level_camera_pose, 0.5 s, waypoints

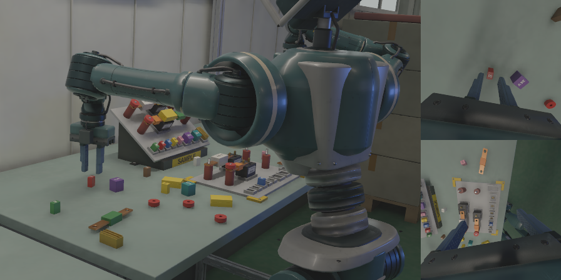R 253 219 1532, 0 100 1, 96 0 -27, 110. L -294 427 1335, 0 100 -1, 96 0 -27, 32. Base. Camera 480, 2 24 97, 100 -7 0
R563555633500600501596500473110 L426607584500600499596500473032 B500500500

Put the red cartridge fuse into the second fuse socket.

L426614584501600500597499477032
